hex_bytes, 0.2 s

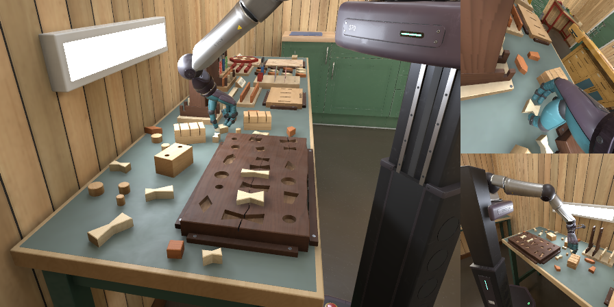R -31 398 1065, 0 100 0, 85 0 53, 30, tips 15 24 124, 24 70 125, 6 69 125, -10 40 66, -22 39 60. Base. Camera 429, 0 43 90, 100 1 0

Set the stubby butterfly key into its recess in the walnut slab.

80180082A800800800BFC8108477F37F37E17F38007E57F38008017F3800800800800800800
